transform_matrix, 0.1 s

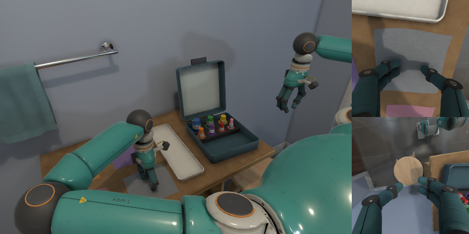R 351 -333 140, 0 1 -100, 17 98 1, 31, tips 0 -24 146, 12 23 147, -12 23 146. L 455 232 17, 0 0 -100, -99 11 0, 43, tips 0 30 145, 12 -29 146, -12 -30 147. Camera -40 427 593, 71 -45 -54, -56 -83 -5
right matrix: -0.985 0.175 -0.002 0.351 0.175 0.985 0.006 -0.333 0.003 0.006 -1.000 0.140; gripper: 0.031; thumb: 0.000 -0.024 0.146; index: 0.012 0.023 0.147; middle: -0.012 0.023 0.146
left matrix: -0.106 -0.994 0.003 0.455 -0.994 0.106 -0.003 0.232 0.003 -0.004 -1.000 0.017; gripper: 0.043; thumb: 0.000 0.030 0.145; index: 0.012 -0.029 0.146; middle: -0.012 -0.030 0.147

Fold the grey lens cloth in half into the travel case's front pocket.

right matrix: -0.985 0.175 -0.002 0.351 0.175 0.985 0.006 -0.333 0.004 0.006 -1.000 0.140; thumb: 0.000 -0.025 0.146; index: 0.012 0.023 0.146; middle: -0.012 0.024 0.146
left matrix: -0.106 -0.994 0.004 0.455 -0.994 0.106 -0.004 0.232 0.004 -0.004 -1.000 0.014; gripper: 0.019; thumb: 0.000 0.016 0.142; index: 0.012 -0.020 0.144; middle: -0.012 -0.019 0.145
